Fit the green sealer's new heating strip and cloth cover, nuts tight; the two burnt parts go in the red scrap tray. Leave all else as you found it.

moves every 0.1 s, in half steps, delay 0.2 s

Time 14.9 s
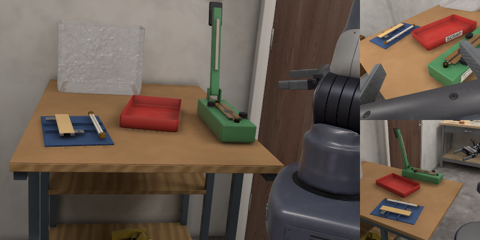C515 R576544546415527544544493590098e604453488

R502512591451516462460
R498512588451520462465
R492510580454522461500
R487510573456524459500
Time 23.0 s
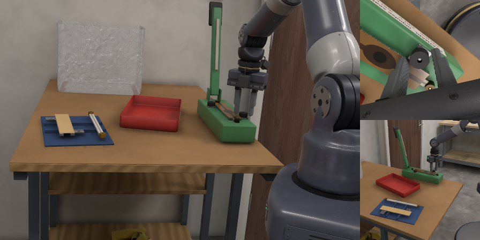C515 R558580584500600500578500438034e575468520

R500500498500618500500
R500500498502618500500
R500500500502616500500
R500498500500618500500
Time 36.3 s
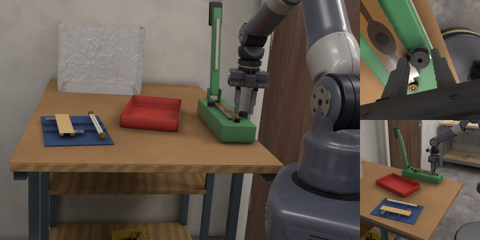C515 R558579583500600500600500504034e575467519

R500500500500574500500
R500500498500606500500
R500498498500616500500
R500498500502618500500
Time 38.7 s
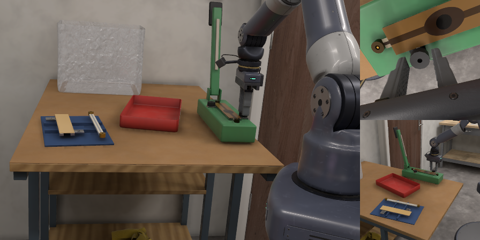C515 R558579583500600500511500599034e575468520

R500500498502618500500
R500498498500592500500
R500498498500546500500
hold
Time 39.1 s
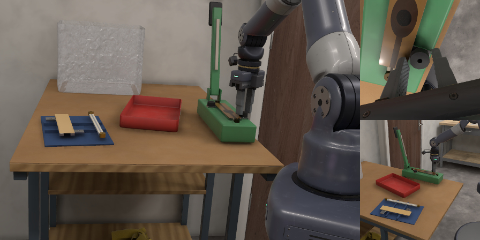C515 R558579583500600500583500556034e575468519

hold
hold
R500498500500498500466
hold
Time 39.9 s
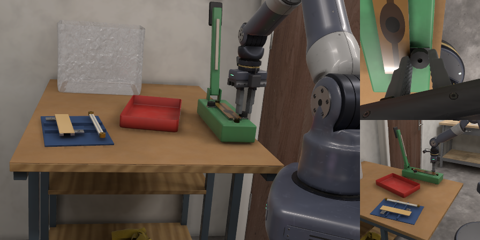C515 R558579584500600500588500547026e575468519

R500500498500394500500
R500500498500384500500
R500500498500384500500
R500500498500384500500
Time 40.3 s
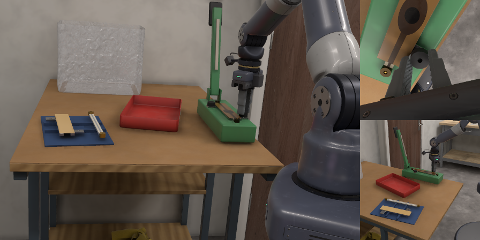C515 R558579584500600500537500593026e575467519

R500500498499380498500
R500500498499384498500
R500500498500384500500
R500500498498382500500
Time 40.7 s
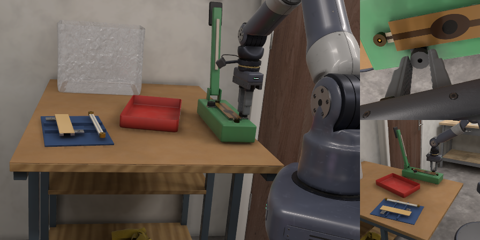C515 R558579584500600500451500587026e575467519

R500500500498380500500
R500500500498382500500
R500500500500384500500
R500500500500382500500
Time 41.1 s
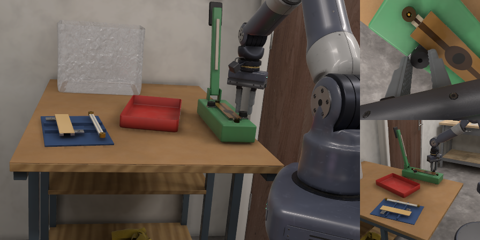C515 R558579583500600500400500505026e575467519

R500500500500380498500
R500500500500382498500
R500500500500384498500
R500500500500382498500
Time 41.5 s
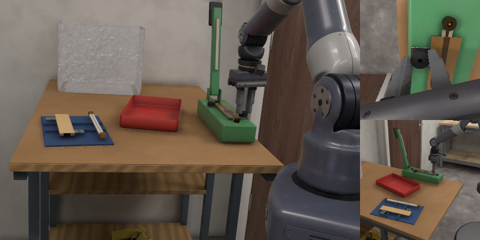C515 R558579583500600500426500432026e575467519

R500500500500382500500
R500500500500384500500
R500500498500384500500
R500500498500380500500
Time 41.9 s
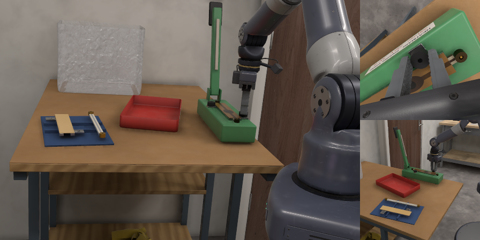C515 R558579584500600500506500400026e575467519

R500500498500380500500
R500500498500382498500
R500500498500384498500
R500500498500382500500
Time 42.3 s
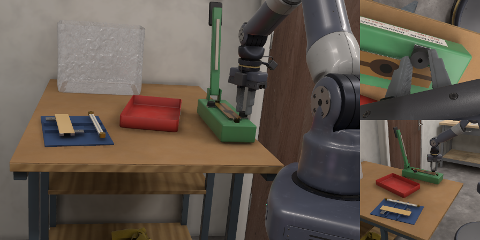C515 R558579584500600500588500453026e575467519

R500500498498408500500
R500500498498458500500
R500500498500490500500
hold
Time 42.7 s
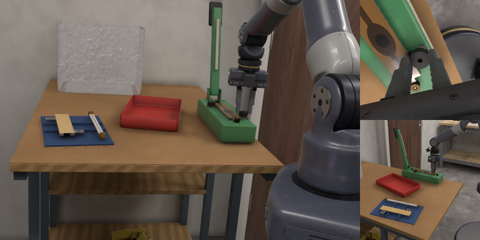C515 R558579584500600500600500504025e575467519

hold
R500500498500500500510
R500500498500500500509
hold
hold
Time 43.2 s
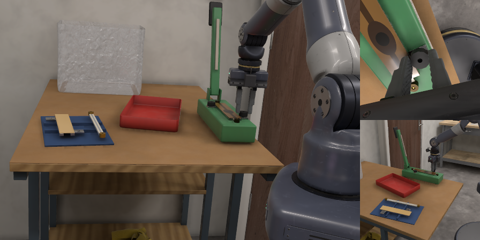C515 R558579583500600500600500504035e575467519

R500498500500522500500
R500498500500564500500
R500500500500592500500
R500500498500598500500
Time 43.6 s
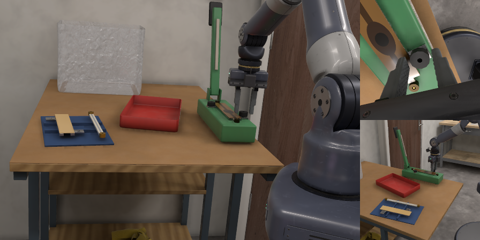C515 R558579584500600500598500482034e575467519

R500498498500600500500
R500498498500600500500
R500500500502600500500
R500500500502600500500
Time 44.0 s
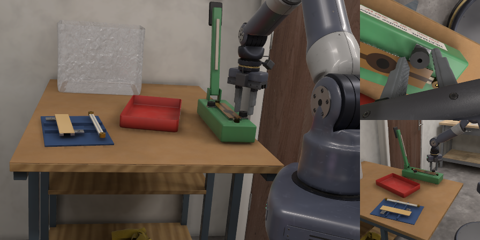C515 R558579583500600500567500426034e575467519

R500498498500600500500
R500498498500598500500
R500500500500598500500
R500500500500600500500
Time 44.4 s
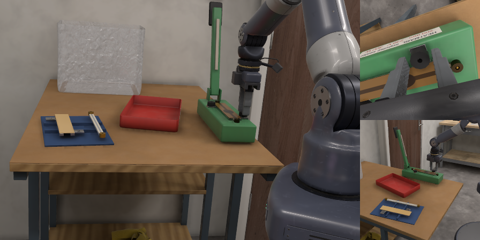C515 R558579583500600500497500400034e575467519

R500498498500578500500
R500498498500536500500
hold
hold
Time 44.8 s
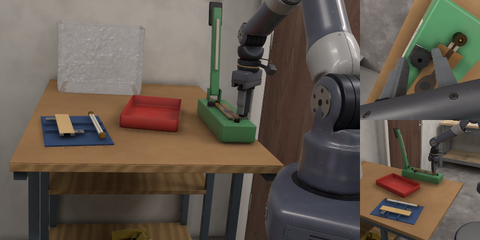C515 R558579584500600500438500421034e575467519

R500500498500500500466
hold
hold
hold
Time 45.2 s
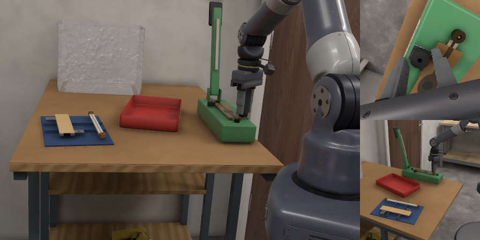C515 R558579583500600500438500422028e575468519

R500498500500492500500
R500498500500458500500
R500498500500420500500
R500498500500404500500
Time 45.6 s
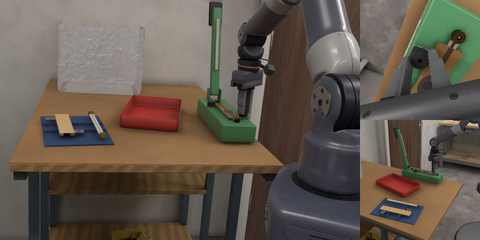C515 R558579584500600500443500417025e575468519

R500498498500400500500
R500498498500400500500
R500498498500402500500
R500498498500402500500
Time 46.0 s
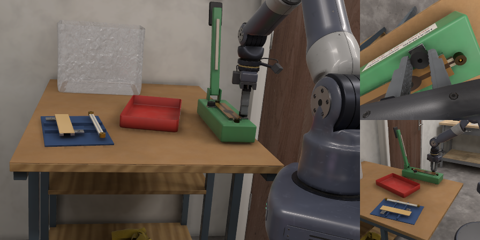C515 R558579584500600500513500401025e575467519

R500498498498400500500
R500498498498402500500
R500498498498400500500
R500498498500400500500
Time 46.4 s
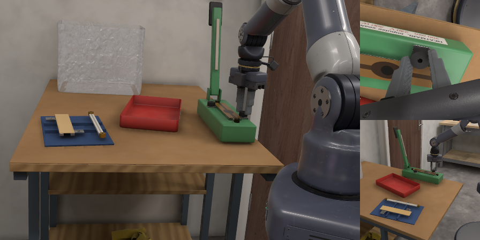C515 R558579584500600500583500444025e575467519

R500498498500406498500
R500496500500442498500
R500494500500480500500
hold
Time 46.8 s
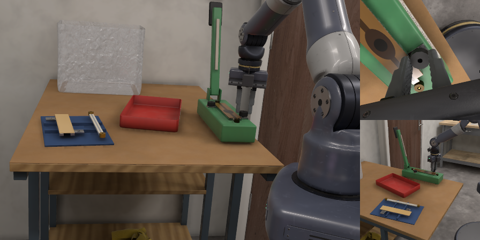C515 R558579584500600500600500503025e575467519

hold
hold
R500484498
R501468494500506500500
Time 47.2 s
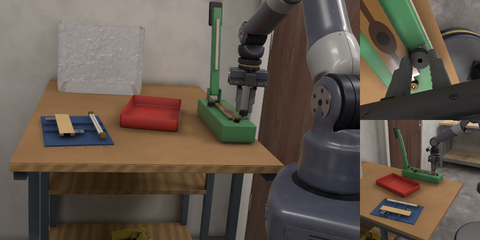C515 R558578584500600500600500504025e576467519

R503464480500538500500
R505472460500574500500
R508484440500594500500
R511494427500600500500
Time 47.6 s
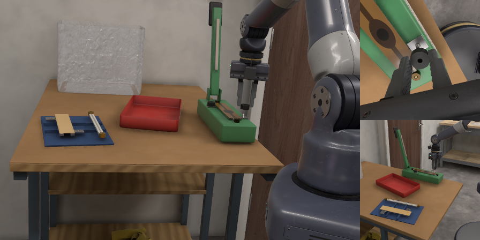C515 R559571578500600500594500466026e577463513

R512500421500602500500
R512502421500602502500
R509504424500604502500
R510508432500604500500
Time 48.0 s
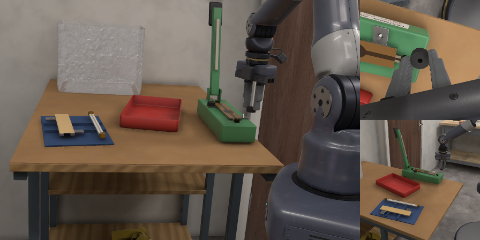C515 R561571562500600501551501414025e579457501

R507522444500604500500
R506538456500604500500
R504556474498604501500
R503566488500602502500
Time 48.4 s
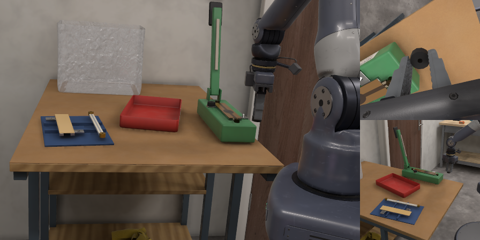C515 R563576550500600501475501403025e580454496

R501570496500598500500
R500566498500588500500
R500548500502554500500
R500532500502522500500
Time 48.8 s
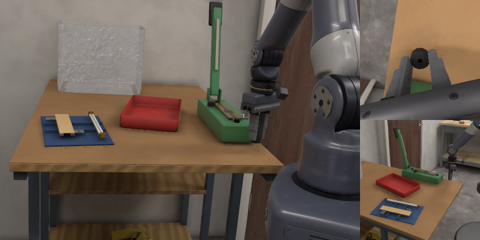C515 R563591548500600500417500445025e577460507

R500514500500506500500
R500504500
hold
hold
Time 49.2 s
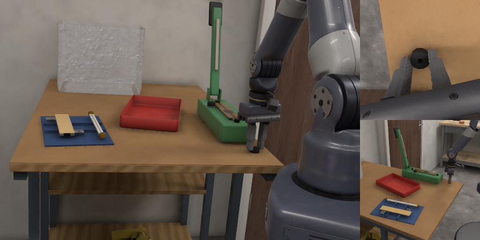C515 R563595548500600500411500454025e575462510

R500502500500498500520
hold
hold
hold
hold
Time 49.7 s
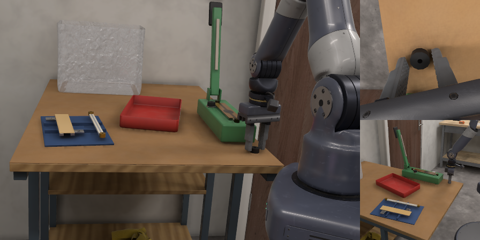C515 R563596548500600500412500453045e575462511

hold
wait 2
R500484500
R500466500500506500500
R500446498500534500500
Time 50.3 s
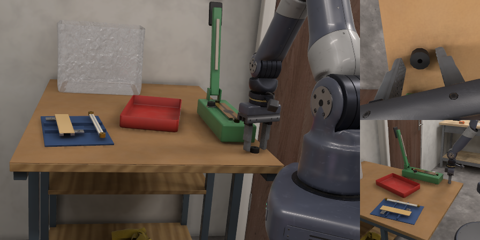C515 R563594548500600500412500453045e576461509

R500430502500564500500
R495422513500586500500
R489426528500600500500
R481444547500604500500
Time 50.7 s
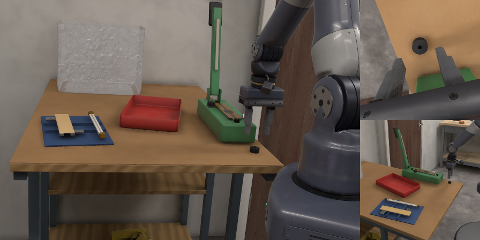C515 R562578550500600500400500504045e579456499

R472464565500606500500
R465482580500606500500
R460494593502604500500
R457498599502606500500
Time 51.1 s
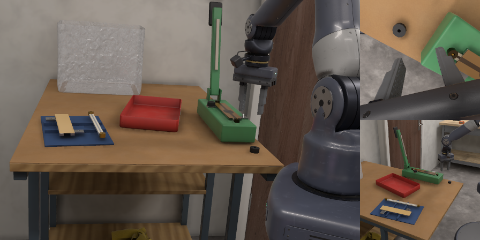C515 R555571566501600499434501575045e577457502

R459500597501606502500
R459500599501608502500
R459500599502606500500
R459498599502604500500
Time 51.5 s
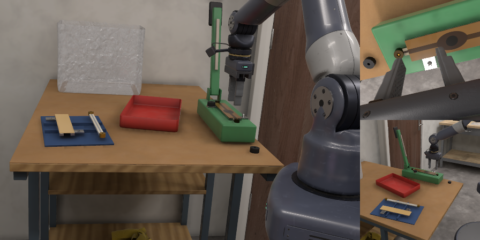C515 R546571588500600499509501600045e571467518

R459498597502604500500
R460498591502598500500
R465498578502584500500
R481498545502548500500
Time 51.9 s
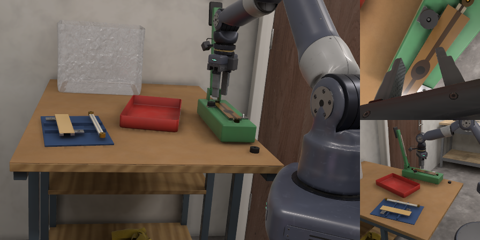C515 R538571607500600499570501572045e565482533

R495498513502518500500
hold
hold
R500520500500498500491
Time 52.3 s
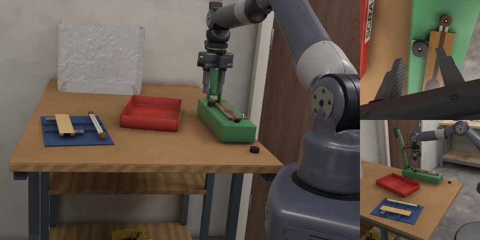C515 R535571612500600500584500555045e564488536

R500540500
R500542498
R500528498
R500514498502500500500
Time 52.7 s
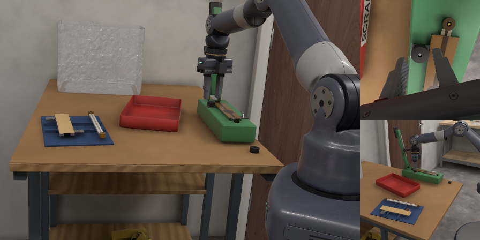C515 R535578612500600499583500555036e563490538

R500504498
hold
hold
R500498498500500500464
R500500498
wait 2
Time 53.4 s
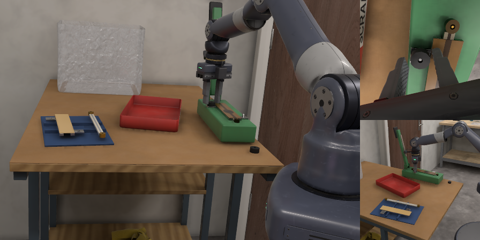C515 R535580612500600500583500555036e563491538

hold
hold
hold
R500498498
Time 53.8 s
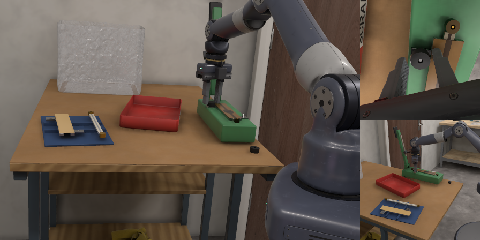C515 R535580612500600500583500555028e563491538

hold
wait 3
R500498498500474500500
R500498498500426500500
R500498498500392500500
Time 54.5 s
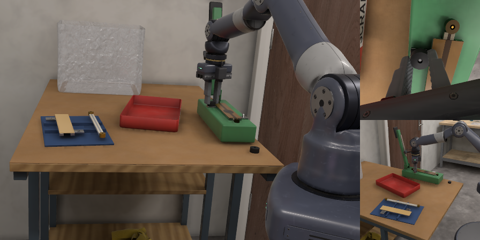C515 R535580612500600500579500561024e563491538

R500498498500384500500
R500498498498382500500
R500498498498384500500
R500498498500382500500
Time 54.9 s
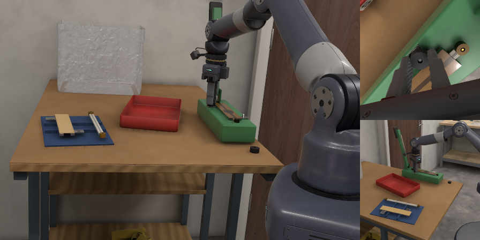C515 R535580612500600500517500599024e563491538

R500498498500382500500
R500498500498384500500
R500498500498382500500
R500498500500382498500
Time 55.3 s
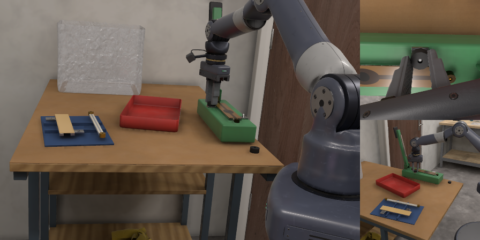C515 R535580612500600500434500575024e563491538

R500498500500384498500
R500498500500384500500
R500498500500382500500
R500498500500380500500
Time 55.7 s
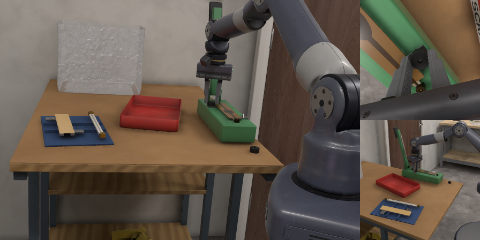C515 R535580612500600500400500495024e563491538

R500498500500382500500
R500498500500384500500
R500498500500382498500
R500498500500380498500
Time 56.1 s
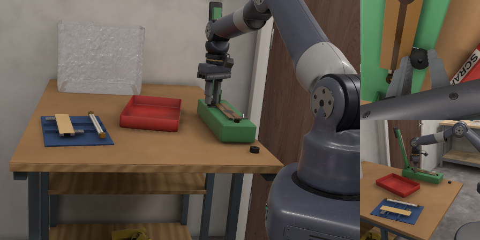C515 R535580612500600500441500419024e563491538

R500498500500382500500
R500498500500384500500
R498498500500382500500
R498498500500382500500
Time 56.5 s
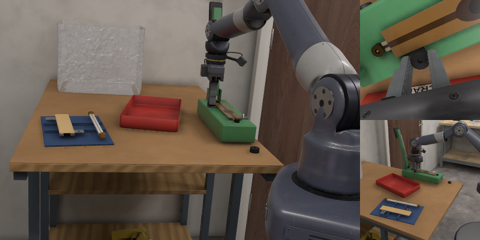C515 R535580612500600500527500404024e563491538

R499498498500382500500
R500498498500384498500
R500498498500382498500
R500498498500408498500
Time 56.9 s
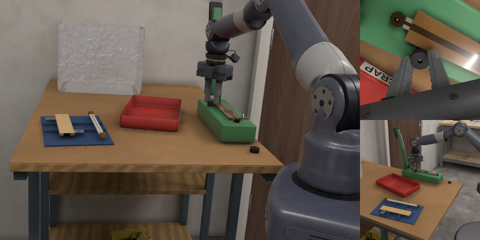C515 R535580612500600500592501461024e563491538

R500498498498456500500
hold
R500498498500498500500
hold
